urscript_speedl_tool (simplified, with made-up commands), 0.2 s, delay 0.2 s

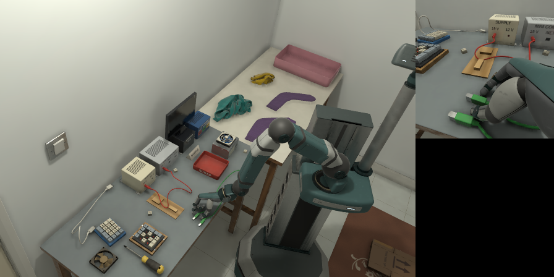R 95 1371 976, -38 77 -52, -80 0 60, 14, tips 15 25 124, 15 66 126, 6 43 74. Base. Camera 1388, 7 68 73, 99 -10 0

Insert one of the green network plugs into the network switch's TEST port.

speedl(in_tool([0.024, 0.074, -0.111, -0.11, -0.05, 0.08]), a=5)
rq_move(204)
set_thumb([0.000, 0.000, 0.000])
set_index([0.000, 0.000, 0.000])
set_middle([0.000, 0.000, 0.000])
set_base([0.000, 0.000, 0.00])
